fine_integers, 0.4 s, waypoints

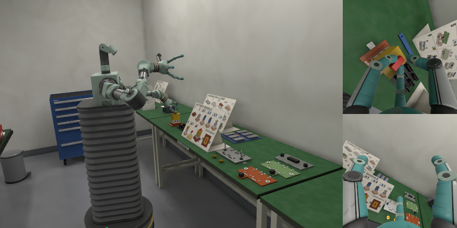R 505 -242 1387, 94 32 -7, 33 -94 3, 142, tips 0 -82 147, 71 41 147, -71 41 147. L 579 432 936, 62 15 -77, 75 18 64, 22, tips 0 25 146, 14 -6 150, -15 -6 150. Base. Camera 197 -1923 1504, 14 96 -24, 99 -16 -6
50531,-24192,138686,-21275,-3911,-19901,14210,0,-8184,14667,7071,4080,14674,-7071,4081,14674,57899,43150,93571,16176,20505,7471,2162,0,2504,14610,1418,-642,14995,-1451,-629,14993,0,0,0

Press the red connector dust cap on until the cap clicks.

50517,-24185,138697,-21274,-3905,-19897,14210,0,-8180,14669,7068,4079,14675,-7068,4079,14675,57779,43198,95272,16170,20502,7474,733,0,2568,14649,473,-508,14654,-564,-425,14669,-1,1,1
